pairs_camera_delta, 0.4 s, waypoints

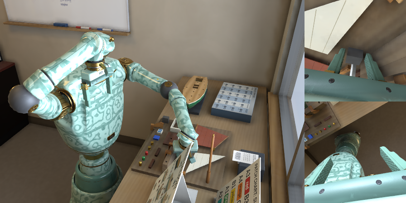R -205 -19 1077, 1 87 50, -55 42 -72, 110. L 152 263 1372, 0 57 82, -100 2 -2, 46. Base. Camera 1800, -1 -87 -50

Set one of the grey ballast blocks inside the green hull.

R: position x=+0 y=+0 z=+1 | L: grip=-42 | base forward=+0 left=+0 turn_left=+0.0
